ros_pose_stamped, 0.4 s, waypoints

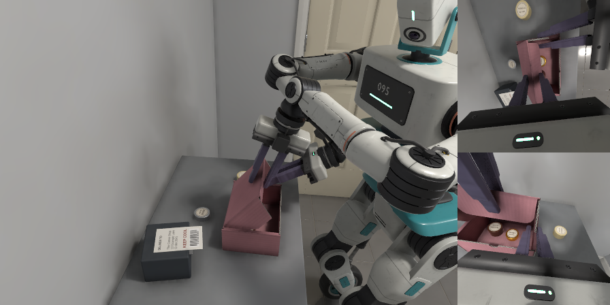R 431 -32 99, 82 -27 -50, -32 -95 0, 16. L 481 47 162, 31 -11 -94, -89 30 -33, 29. Base. Camera 683 708 661, -15 -84 -52, -98 19 -1
right_pose: {position: {x: 0.4308, y: -0.0320, z: 0.0988}, orientation: {x: 0.854, y: -0.140, z: 0.494, w: 0.079}}
right_gripper: {position: 0.0160}
left_pose: {position: {x: 0.4813, y: 0.0469, z: 0.1616}, orientation: {x: -0.574, y: 0.801, z: -0.136, w: 0.097}}
left_gripper: {position: 0.0290}
base: {forward: 0.0000, left: 0.0000, turn_left: 0.000}

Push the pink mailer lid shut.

right_pose: {position: {x: 0.4088, y: -0.0293, z: 0.1046}, orientation: {x: 0.879, y: -0.134, z: 0.453, w: 0.067}}
left_pose: {position: {x: 0.4822, y: 0.0469, z: 0.1585}, orientation: {x: -0.576, y: 0.800, z: -0.135, w: 0.095}}
left_gripper: {position: 0.0279}
